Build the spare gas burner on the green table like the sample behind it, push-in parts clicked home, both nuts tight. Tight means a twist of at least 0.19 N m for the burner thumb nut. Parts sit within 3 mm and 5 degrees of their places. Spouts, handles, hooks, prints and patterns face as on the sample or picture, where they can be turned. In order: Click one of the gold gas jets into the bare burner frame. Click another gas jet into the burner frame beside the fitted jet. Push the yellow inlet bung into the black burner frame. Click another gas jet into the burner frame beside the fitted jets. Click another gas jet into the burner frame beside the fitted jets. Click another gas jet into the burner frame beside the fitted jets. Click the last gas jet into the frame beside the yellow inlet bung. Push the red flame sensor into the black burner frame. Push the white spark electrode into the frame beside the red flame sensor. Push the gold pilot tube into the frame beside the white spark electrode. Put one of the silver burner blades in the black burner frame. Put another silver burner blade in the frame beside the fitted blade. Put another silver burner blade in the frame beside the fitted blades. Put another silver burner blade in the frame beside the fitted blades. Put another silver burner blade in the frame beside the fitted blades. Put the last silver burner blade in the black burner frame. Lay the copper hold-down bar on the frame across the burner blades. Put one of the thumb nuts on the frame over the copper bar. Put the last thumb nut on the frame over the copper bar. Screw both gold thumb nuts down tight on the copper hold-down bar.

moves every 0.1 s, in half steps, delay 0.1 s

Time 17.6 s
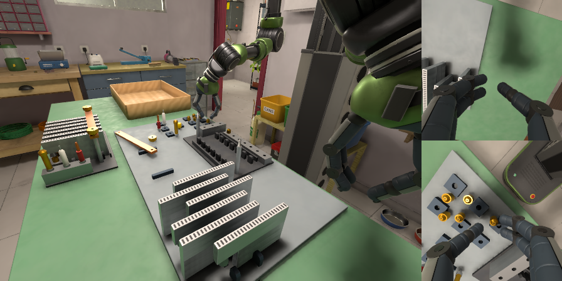C528 R498576442500600500599500487024t500479645i512520646m488520646e569506506 L550545300500600500566500425016t500517645i512484646m488484646e596501376

R500520502
R500514502
hold
hold
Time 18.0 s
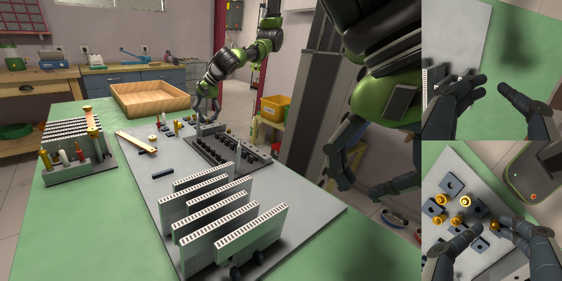C528 R498579442500600500599500487024t500479645i512520646m488520646e569506505 L550545300500600500566500425016t500517645i512484646m488484646e596501376

hold
Rt500504500i500496500m500496500
Rt500505500i500495500
Ri500495500m500496500
Rt500505500i500495500m500496500
Rt500505500i500495500m500496500
